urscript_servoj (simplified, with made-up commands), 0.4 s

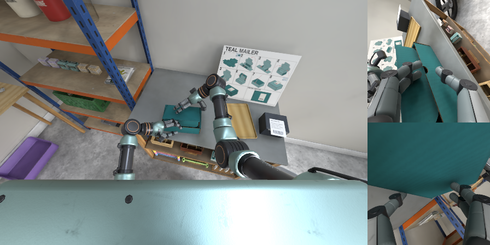R joints 29 -12 73 32 -98 -123, 557 13 98, -3 68 -74, -70 51 50, 87, tips 0 -54 145, 12 51 147, -12 50 146. L joints -8 -3 109 53 -82 -58, 428 37 75, 25 -81 -53, -38 42 -82, 26, tips 0 22 146, 12 -21 147, -12 -22 147. Torso joints 703. Base. Head 0 60. Camera 119 0 687, 50 0 -87, 0 -100 0
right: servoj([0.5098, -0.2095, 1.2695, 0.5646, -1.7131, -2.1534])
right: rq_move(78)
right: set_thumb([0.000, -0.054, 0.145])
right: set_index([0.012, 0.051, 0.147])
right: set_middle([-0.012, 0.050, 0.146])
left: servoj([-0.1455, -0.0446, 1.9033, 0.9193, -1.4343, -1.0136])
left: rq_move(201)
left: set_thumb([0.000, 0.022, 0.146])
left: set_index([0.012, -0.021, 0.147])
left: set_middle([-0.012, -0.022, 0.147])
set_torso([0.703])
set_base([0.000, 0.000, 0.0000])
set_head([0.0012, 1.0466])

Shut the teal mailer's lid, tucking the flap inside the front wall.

right: servoj([0.5182, -0.2123, 1.2432, 0.5616, -1.7148, -2.2679])
right: rq_move(115)
right: set_thumb([0.000, -0.046, 0.146])
right: set_index([0.012, 0.050, 0.147])
right: set_middle([-0.012, 0.051, 0.146])
left: servoj([-0.1555, -0.0467, 1.9143, 0.9155, -1.4379, -1.0033])
left: rq_move(200)
left: set_middle([-0.012, -0.024, 0.147])
set_base([0.000, 0.000, -0.0001])
